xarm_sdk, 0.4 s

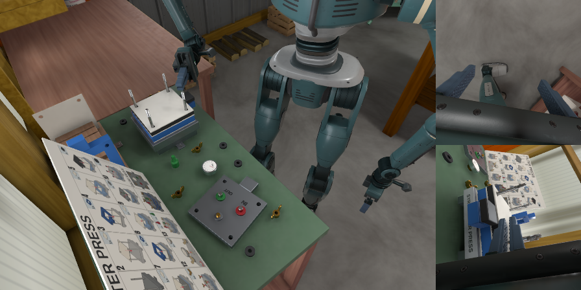R 274 -346 981, 95 29 -8, 10 -7 99, 6. L 97 327 495, -1 -1 -100, 99 -17 -1, 110. Camera 853 134 1533, -55 -35 -75, -46 88 -7
right.set_servo_cartesian([274.3, -345.8, 981.0, 94.6, -5.5, 106.8])
right.set_gripper_position(45)
left.set_servo_cartesian([96.7, 327.4, 495.2, -179.7, 0.5, 80.2])
left.set_gripper_position(850)

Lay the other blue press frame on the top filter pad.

right.set_servo_cartesian([311.3, -350.8, 1024.9, 95.8, -16.7, 97.8])
right.set_gripper_position(61)
left.set_servo_cartesian([96.8, 327.2, 495.0, -179.7, 0.5, 80.2])
